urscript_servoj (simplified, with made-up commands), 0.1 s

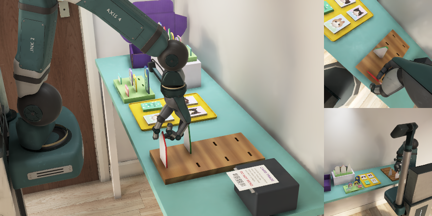R joints 21 4 127 49 -22, 353 -113 100, -60 -1 -80, 80 1 -60, 2, tips 18 34 123, 18 59 108, 6 44 74. Torso joints 478. Base. Camera 85 -1108 714, 24 86 -45, 96 -28 -4
servoj([0.3739, 0.0630, 2.2184, 0.8632, -0.3846])
rq_move(249)
set_thumb([0.018, 0.034, 0.123])
set_index([0.018, 0.059, 0.108])
set_middle([0.006, 0.044, 0.074])
set_torso([0.478])
set_base([0.000, 0.000, 0.0000])

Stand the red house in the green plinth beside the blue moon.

servoj([0.3736, 0.0618, 2.2184, 0.8630, -0.3845])
rq_move(241)
set_thumb([0.018, 0.029, 0.124])
set_index([0.018, 0.058, 0.108])
set_base([0.000, 0.000, 0.0004])
